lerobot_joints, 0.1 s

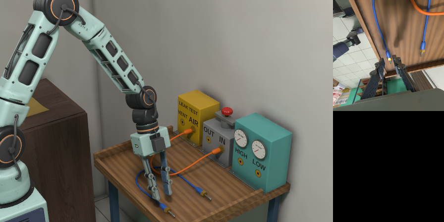R joints -17 33 -22 120 -17 30 103, 444 -105 64, 0 -34 -94, 100 1 0, 29. Torso joints 400. Base. Camera -257 -1127 999, 51 72 -48, 82 -58 0
{"j1.pos": -17.5, "j2.pos": 32.8, "j3.pos": -22.0, "j4.pos": 120.1, "j5.pos": -17.0, "j6.pos": 29.6, "j7.pos": 102.9, "grip.pos": 21, "t1.pos": 399.9, "forward.pos": 0.0, "left.pos": 0.0, "turn_left.pos": 0.0}

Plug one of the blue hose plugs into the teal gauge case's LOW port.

{"j1.pos": -17.1, "j2.pos": 35.6, "j3.pos": -21.9, "j4.pos": 119.8, "j5.pos": -16.5, "j6.pos": 27.0, "j7.pos": 103.4, "grip.pos": 21, "t1.pos": 399.9, "forward.pos": 0.2, "left.pos": 0.0, "turn_left.pos": 0.0}
